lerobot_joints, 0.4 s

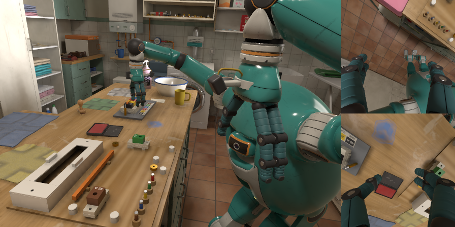R joints 103 100 -57 105 109 -103 -67, 444 -392 160, 0 1 -100, -18 98 1, 71, tips 0 -45 145, 12 43 146, -12 44 146. L joints 147 94 -78 109 -53 115 -34, 369 295 292, 0 0 -100, 0 -100 0, 126, tips 0 75 145, 12 -74 147, -12 -74 147. Torso joints 392. Base. Camera 604 585 485, -30 -88 -36, -95 30 5
{"right_j1.pos": 102.9, "right_j2.pos": 100.2, "right_j3.pos": -56.6, "right_j4.pos": 104.7, "right_j5.pos": 108.7, "right_j6.pos": -103.0, "right_j7.pos": -66.7, "right_grip.pos": 56, "right_thumb_x.pos": 0.0, "right_thumb_y.pos": -44.8, "right_thumb_z.pos": 145.4, "right_index_x.pos": 11.5, "right_index_y.pos": 43.5, "right_index_z.pos": 146.4, "right_middle_x.pos": -11.5, "right_middle_y.pos": 43.5, "right_middle_z.pos": 146.5, "left_j1.pos": 147.4, "left_j2.pos": 93.9, "left_j3.pos": -78.0, "left_j4.pos": 109.5, "left_j5.pos": -52.9, "left_j6.pos": 115.0, "left_j7.pos": -34.2, "left_grip.pos": 100, "left_thumb_x.pos": 0.0, "left_thumb_y.pos": 75.1, "left_thumb_z.pos": 145.5, "left_index_x.pos": 11.5, "left_index_y.pos": -74.1, "left_index_z.pos": 146.5, "left_middle_x.pos": -11.5, "left_middle_y.pos": -74.1, "left_middle_z.pos": 146.5, "t1.pos": 391.8, "forward.pos": 0.0, "left.pos": 0.0, "turn_left.pos": 0.0}

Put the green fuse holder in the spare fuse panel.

{"right_j1.pos": 105.3, "right_j2.pos": 85.9, "right_j3.pos": -53.1, "right_j4.pos": 108.3, "right_j5.pos": 107.3, "right_j6.pos": -105.9, "right_j7.pos": -85.0, "right_grip.pos": 57, "right_thumb_x.pos": 0.0, "right_thumb_y.pos": -45.0, "right_thumb_z.pos": 145.1, "right_index_x.pos": 11.5, "right_index_y.pos": 43.8, "right_index_z.pos": 146.4, "right_middle_x.pos": -11.5, "right_middle_y.pos": 43.9, "right_middle_z.pos": 146.5, "left_j1.pos": 147.4, "left_j2.pos": 93.9, "left_j3.pos": -78.0, "left_j4.pos": 109.5, "left_j5.pos": -53.0, "left_j6.pos": 115.0, "left_j7.pos": -34.2, "left_grip.pos": 100, "left_thumb_x.pos": 0.0, "left_thumb_y.pos": 75.1, "left_thumb_z.pos": 145.5, "left_index_x.pos": 11.5, "left_index_y.pos": -74.1, "left_index_z.pos": 146.5, "left_middle_x.pos": -11.5, "left_middle_y.pos": -74.1, "left_middle_z.pos": 146.5, "t1.pos": 391.8, "forward.pos": -0.1, "left.pos": -0.1, "turn_left.pos": 0.0}
